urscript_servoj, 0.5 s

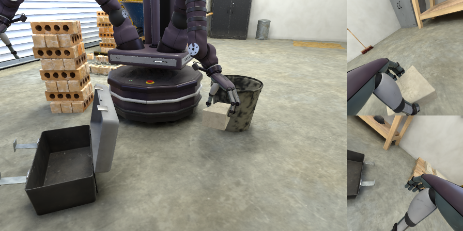R joints 9 26 -13 94 6 19 -31, 628 -450 428, 0 0 -100, 100 0 0, 114, tips 15 -24 137, 21 109 141, 4 109 141, -13 110 136, -28 111 118. L joints 1 39 -31 116 51 -25 -6, 487 485 263, 20 -2 -98, -35 -94 -5, 74, tips 18 3 140, 20 -89 141, 4 -84 140, -14 -79 137, -33 -71 122. Torso joints 7. Camera 1350 582 649, -85 -29 -43, -32 95 0
servoj([0.1652, 0.4594, -0.2264, 1.6366, 0.1079, 0.3349, -0.5374]) # right
rq_move(0) # right
set_thumb([0.015, -0.024, 0.137]) # right
set_index([0.021, 0.109, 0.141]) # right
set_middle([0.004, 0.109, 0.141]) # right
set_ring([-0.013, 0.110, 0.136]) # right
set_little([-0.028, 0.111, 0.118]) # right
servoj([0.0255, 0.6849, -0.5393, 2.0202, 0.8936, -0.4351, -0.1056]) # left
rq_move(89) # left
set_thumb([0.018, 0.003, 0.140]) # left
set_index([0.020, -0.089, 0.141]) # left
set_middle([0.004, -0.084, 0.140]) # left
set_ring([-0.014, -0.079, 0.137]) # left
set_little([-0.033, -0.071, 0.122]) # left
set_torso([0.007])

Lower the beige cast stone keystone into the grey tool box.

servoj([0.1671, 0.4602, -0.2250, 1.6369, 0.1090, 0.3337, -0.5391]) # right
servoj([-0.3562, 0.5748, -0.6603, 2.0793, 1.3937, -0.4371, -0.5125]) # left
rq_move(121) # left
set_thumb([0.016, -0.028, 0.138]) # left
set_index([0.021, -0.073, 0.140]) # left
set_middle([0.005, -0.078, 0.139]) # left
set_ring([-0.013, -0.074, 0.136]) # left
set_little([-0.031, -0.064, 0.121]) # left
